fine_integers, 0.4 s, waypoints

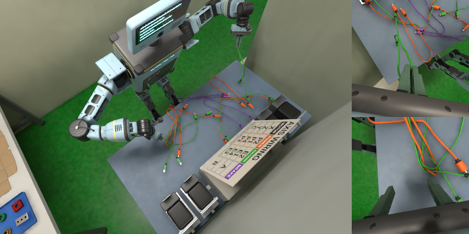R 371 -265 109, -5 20 -98, 97 24 0, 70. L 306 471 270, 26 -30 -92, -68 -73 4, 4. Base. Camera 807 -381 1198, -37 23 -90, 64 76 -7
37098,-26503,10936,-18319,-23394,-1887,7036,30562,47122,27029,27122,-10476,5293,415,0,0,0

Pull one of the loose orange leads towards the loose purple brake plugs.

37111,-26497,10914,-18328,-23363,-1878,7036,25372,46722,18495,24893,-14114,753,0,7,1,-1
